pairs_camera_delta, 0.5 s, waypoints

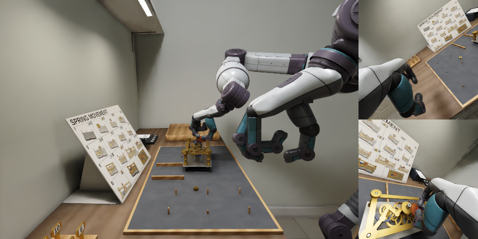R 95 86 965, -9 94 32, -75 -28 60, 1, tips 25 41 133, 27 69 136, 9 56 79. L 170 78 393, 3 99 16, 99 -1 -12, 18, tips 24 -31 133, 25 -85 135, 9 -54 93. Base. Camera 357, -3 -99 -16

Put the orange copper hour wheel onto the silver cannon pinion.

R: position x=-2 y=+2 z=+2 rotation rx=-2.2 ry=+0.4 rz=-2.5 grip=-1 thumb thumb_x=+1 thumb_y=+8 thumb_z=-3 index index_x=+2 index_y=-9 index_z=-4 middle middle_x=+0 middle_y=+0 middle_z=+0 | L: position x=+1 y=+1 z=+0 rotation rx=+0.3 ry=+0.2 rz=+0.3 grip=-1 thumb thumb_x=+0 thumb_y=+0 thumb_z=+0 index index_x=+0 index_y=-1 index_z=+0 middle middle_x=+0 middle_y=+0 middle_z=+0 | base forward=+0 left=+0 turn_left=+0.0
